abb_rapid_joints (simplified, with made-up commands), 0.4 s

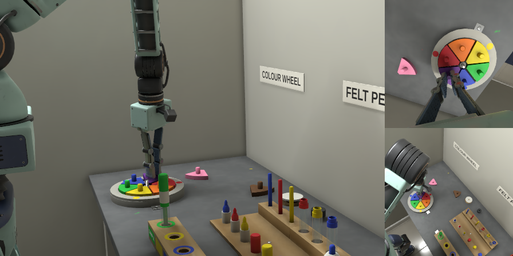R joints -5 48 31 118 -47 22 -56, 387 258 857, 0 13 -99, -80 -60 -8, 11. Torso joints 435. Base. Camera 119 -1057 1239, 27 94 -20, 96 -29 -5
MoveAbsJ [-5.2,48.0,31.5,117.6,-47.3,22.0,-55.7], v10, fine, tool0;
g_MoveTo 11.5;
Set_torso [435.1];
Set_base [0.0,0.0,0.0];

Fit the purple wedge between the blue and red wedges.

MoveAbsJ [-9.9,47.4,32.0,113.9,-46.4,31.8,-56.4], v50, fine, tool0;
g_MoveTo 0.0;
Set_base [-0.1,-0.1,0.0];
